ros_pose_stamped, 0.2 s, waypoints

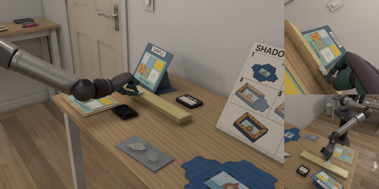R 661 346 41, 70 12 -70, 54 55 64, 0, tips 16 42 124, 17 53 126, 6 44 71, -10 40 63, -21 39 57. Base. Camera 421 -691 533, 22 88 -43, 97 -26 -2
pose: {position: {x: 0.6606, y: 0.3464, z: 0.0411}, orientation: {x: 0.413, y: 0.825, z: 0.230, w: 0.309}}
gripper: {position: 0.0000}
thumb: {thumb_x: 0.0156, thumb_y: 0.0416, thumb_z: 0.1237}
index: {index_x: 0.0169, index_y: 0.0526, index_z: 0.1258}
middle: {middle_x: 0.0061, middle_y: 0.0436, middle_z: 0.0711}
ring: {ring_x: -0.0096, ring_y: 0.0404, ring_z: 0.0628}
little: {little_x: -0.0209, little_y: 0.0394, little_z: 0.0567}
base: {forward: 0.0000, left: 0.0000, turn_left: 0.000}

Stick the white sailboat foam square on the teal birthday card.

pose: {position: {x: 0.6579, y: 0.3518, z: 0.0435}, orientation: {x: 0.392, y: 0.845, z: 0.128, w: 0.342}}
thumb: {thumb_x: 0.0174, thumb_y: 0.0629, thumb_z: 0.1136}
index: {index_x: 0.0218, index_y: 0.0266, index_z: 0.1130}
middle: {middle_x: 0.0061, middle_y: 0.0436, middle_z: 0.0687}
ring: {ring_x: -0.0096, ring_y: 0.0405, ring_z: 0.0604}
little: {little_x: -0.0209, little_y: 0.0394, little_z: 0.0547}
base: {forward: -0.0001, left: -0.0001, turn_left: 0.000}
